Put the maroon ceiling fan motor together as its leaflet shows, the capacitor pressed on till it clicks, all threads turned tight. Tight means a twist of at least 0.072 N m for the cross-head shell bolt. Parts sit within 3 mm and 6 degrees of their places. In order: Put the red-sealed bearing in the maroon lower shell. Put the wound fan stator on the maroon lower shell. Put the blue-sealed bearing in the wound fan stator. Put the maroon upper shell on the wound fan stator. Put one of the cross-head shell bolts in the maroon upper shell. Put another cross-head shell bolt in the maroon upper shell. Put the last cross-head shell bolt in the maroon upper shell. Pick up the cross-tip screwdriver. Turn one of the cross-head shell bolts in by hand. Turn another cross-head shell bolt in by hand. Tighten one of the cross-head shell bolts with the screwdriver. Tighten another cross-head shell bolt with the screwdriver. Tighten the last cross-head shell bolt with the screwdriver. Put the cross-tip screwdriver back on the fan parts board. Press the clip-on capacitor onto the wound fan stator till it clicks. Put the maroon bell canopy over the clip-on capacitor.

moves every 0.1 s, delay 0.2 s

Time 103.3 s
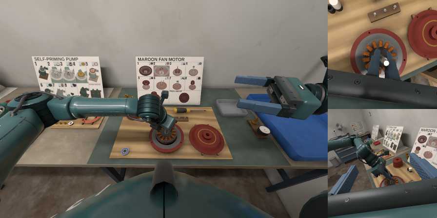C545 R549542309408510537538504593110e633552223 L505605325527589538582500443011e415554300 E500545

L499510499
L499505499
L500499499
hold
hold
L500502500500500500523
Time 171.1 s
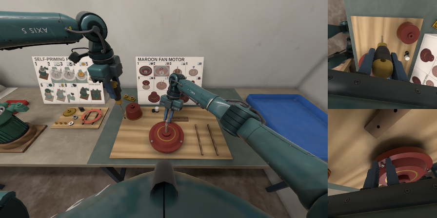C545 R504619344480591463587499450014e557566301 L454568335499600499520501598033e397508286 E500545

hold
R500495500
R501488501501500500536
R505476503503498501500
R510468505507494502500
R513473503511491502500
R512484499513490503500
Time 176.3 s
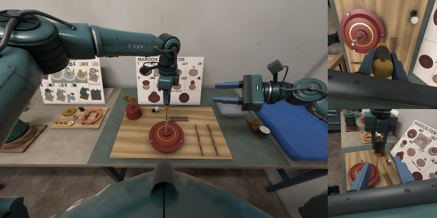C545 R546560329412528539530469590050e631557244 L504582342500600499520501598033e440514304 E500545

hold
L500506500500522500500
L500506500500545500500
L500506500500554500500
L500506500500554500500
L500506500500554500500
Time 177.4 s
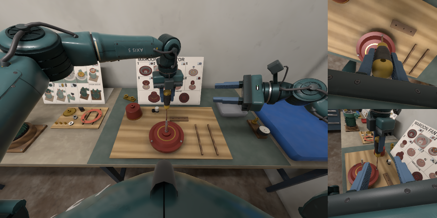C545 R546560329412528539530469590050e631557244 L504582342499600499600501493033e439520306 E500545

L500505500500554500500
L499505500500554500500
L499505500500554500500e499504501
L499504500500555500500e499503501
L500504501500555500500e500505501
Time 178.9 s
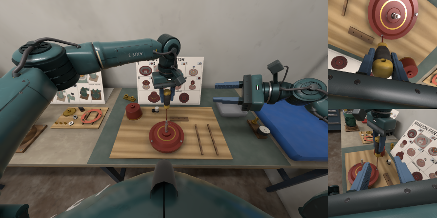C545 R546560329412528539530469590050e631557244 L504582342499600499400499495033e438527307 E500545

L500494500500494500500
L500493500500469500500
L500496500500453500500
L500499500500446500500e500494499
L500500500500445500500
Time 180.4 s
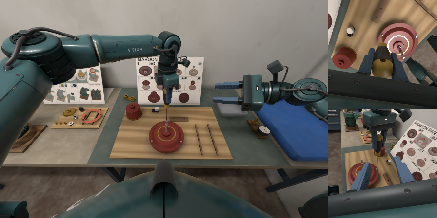C545 R546560329412528539530469590050e631557244 L504581342499600498551499414033e439521306 E500545

L500500500500445500500
L500500500500445501500
L500500500500445501500
L500499501500445500500
L500500500500445500500
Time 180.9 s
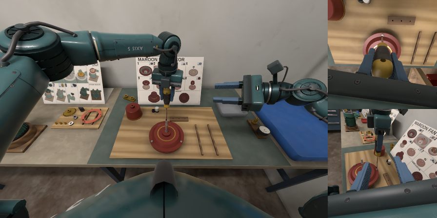C545 R546560329412528539530469590050e631557244 L504581342499600499600501500033e439518305 E500545

L500500500500445500500e502490497
L500500500500445500500
L500500500500447500500
L500505500500460500500
L500509500500475500500
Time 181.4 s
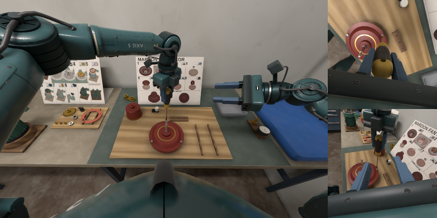C545 R546560329412528539530469590050e631557244 L504581342500600499551501586033e440514304 E500545

L500507499500488500500
L500503500500496500500
hold
hold
L500503500500523500500
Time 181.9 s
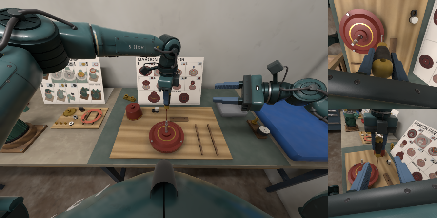C545 R546560329412528539530469590050e631557244 L504582342499600499520501598033e441514304 E500545

L500503500500545500500
L499503500500554500500
L499503500500555500500
L500503500500555500500
L500503500500555500500
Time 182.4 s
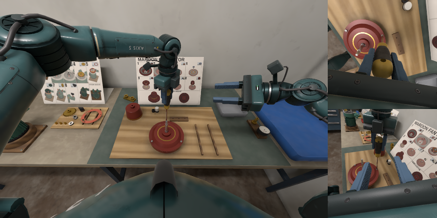C545 R546560329412528539530469590050e631557244 L504582342499600499573501568033e440517305 E500545

L500503500500555500500
L499504500500555500500
L499503500500555500500
L499503500500555500500
L499503501499555500500
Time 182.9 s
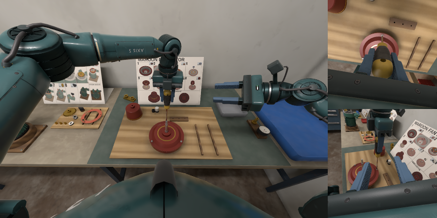C545 R546560329412528539530469590050e631557244 L504582342499600499597501474033e439520306 E500545

L499503501499555500500e499503500
L499503500500555500500
L500503500500555500500
L500503500500555500500
L499503500500555500500
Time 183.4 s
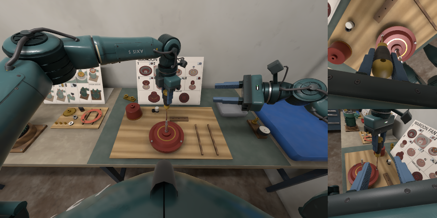C545 R546560329412528539530469590050e631557244 L504582342499600499529499404033e438522306 E500545

L499503500500555500500
L499504500499555500500
L499503501499555500500
L499503500499555500500
L499503500500555500500
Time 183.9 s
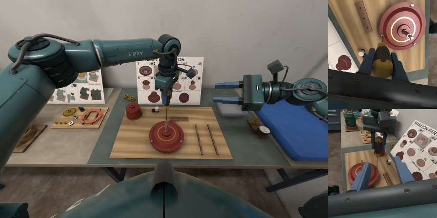C545 R546560329412528539530469590050e631557244 L504582342499600499435499424033e438525306 E500545

L500503500500555500500
L500503500499555500500
L500503500499550500500
L500498500500525500500
L499494500500495500500
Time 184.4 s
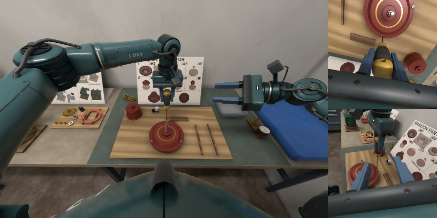C545 R546560329412528539530469590050e631557244 L504582342499600499401499514033e438527307 E500545

L500493500500469500500e501491499
L500496500500453500500
L500499500500447500500
L500500500500445500500
L500500500500445500500
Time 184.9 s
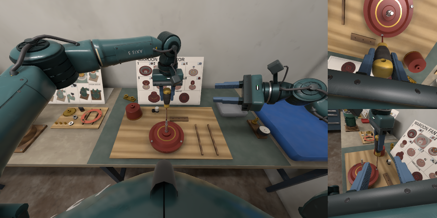C545 R546560329412528539530469590050e631557244 L503581342499600499403499476033e438524306 E500545

L500500500500445500500
L500500500500445500500
L501499500500445500500
L501499500501445500500
L500500500501445500500e501492499
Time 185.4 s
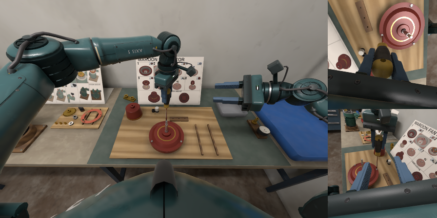C545 R546560329412528539530469590050e631557244 L503581342499600498471498404033e438523306 E500545

L500500500500445500500
L500500500500445500500
L500500500500445500500
L500499500500445500500
L500499500500445500500
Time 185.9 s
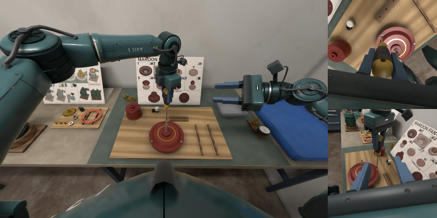C545 R546560329412528539530469590050e631557244 L504581342499600499568500426033e439520305 E500545

L500500500500445500500
L500500500500445500500
L500500500500445500500
L500500500500445500500e503490497
L499500500500445501500
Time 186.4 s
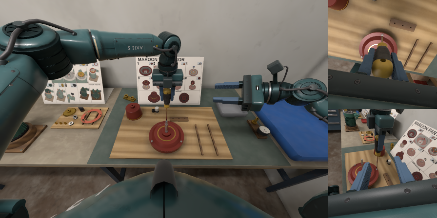C545 R546560329412528539530469590050e631557244 L504581342499600499598501521033e439517305 E500545

L500499500500445500500
L500500500500447500500
L500505500500460500500
L500509500500475500500
L500507500500488500500
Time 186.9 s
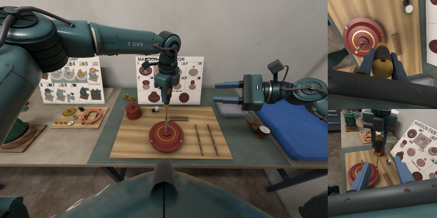C545 R546560329412528539530469590050e631557244 L504581342499600499536501593033e441513304 E500545

L499503500500496500500
hold
hold
L500503500500523500500
L500503500500545500500
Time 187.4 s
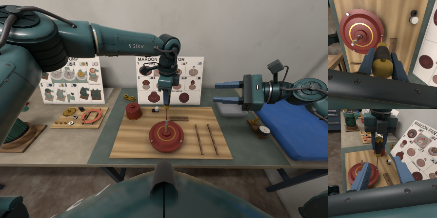C545 R546560329412528539530469590050e631557244 L504582342500600499520501598033e441513304 E500545

L500503500500554500500
L500503500500555500500
L500503500500555500500
L500503500500555500500
L500503500500555500500
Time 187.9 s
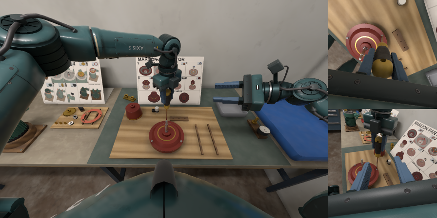C545 R546560329412528539530469590050e631557244 L504582342499600499585501552033e440517305 E500545

L500503500500555500500
L499503500500555500500
L499503500499555500500e499504501
L499503500499555500500
L500503500500555500500
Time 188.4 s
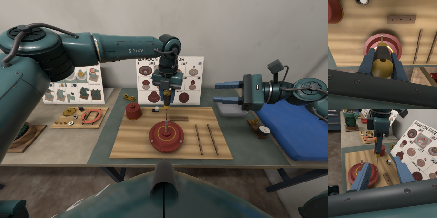C545 R546560329412528539530469590050e631557244 L504582342499600499589500455033e439520305 E500545

L499503500500555500500
L499503500500555500500
L499504500499555500500
L499504500499555500500
L499504500500555500500
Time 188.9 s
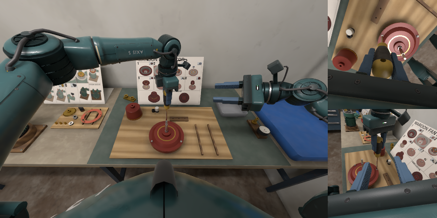C545 R546560329412528539530469590050e631557244 L504582342499600499510499400033e438523306 E500545

L499504500500556500500
L499504500499555500500
L500504501499555500500
L500504500500555500500
L500504500500555500500e499502500
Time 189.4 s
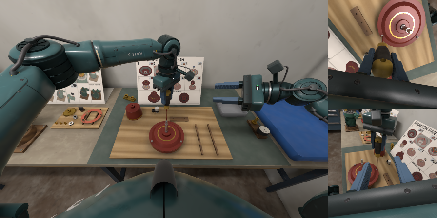C545 R546560329412528539530469590050e631557244 L504583342499600499421499439033e438525306 E500545

L499504500500555500500
L500503501499550500500
L500498501499525500500
L500494500500495500500
L500493499500469500500
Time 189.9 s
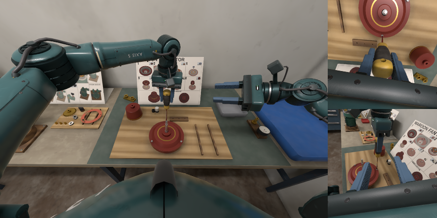C545 R546560329412528539530469590050e631557244 L504583342499600499404500527033e438526307 E500545

L500496499500453500500
L500499500500447501500
L500500500500445500500
L500500500500445500500
L500500500500445500500
